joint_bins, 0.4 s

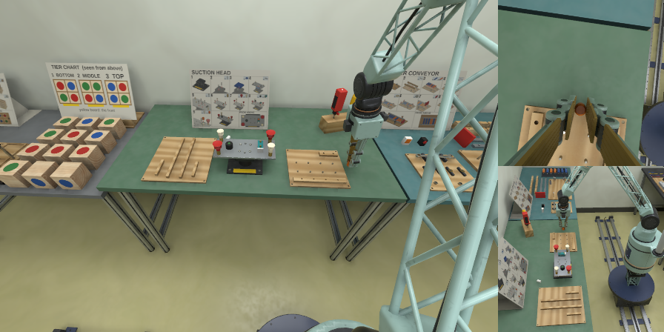R joints 12 36 114 -20 30 -84, 711 -200 55, 1 -17 -98, -100 0 -1, 20. Torso joints 52. Camera 60 214 673, 69 3 -72, 5 -100 0

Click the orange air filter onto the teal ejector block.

125 105 118 142 160 112 15 128
